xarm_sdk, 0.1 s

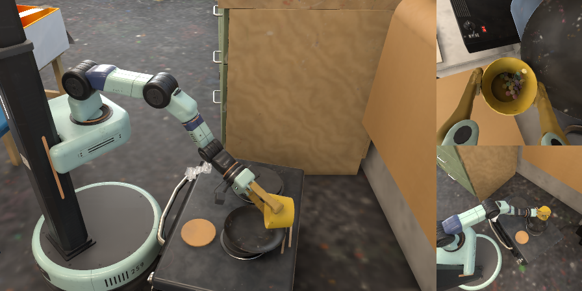R 245 -512 99, 10 -90 -43, 37 44 -82, 93. Camera -335 -879 809, 57 56 -60, 70 -71 1
arm.set_servo_cartesian([244.7, -511.5, 99.3, -117.9, 21.8, 175.3])
arm.set_gripper_position(792)

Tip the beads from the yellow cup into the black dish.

arm.set_servo_cartesian([239.6, -510.4, 97.9, -117.6, 29.2, 171.4])
arm.set_gripper_position(773)
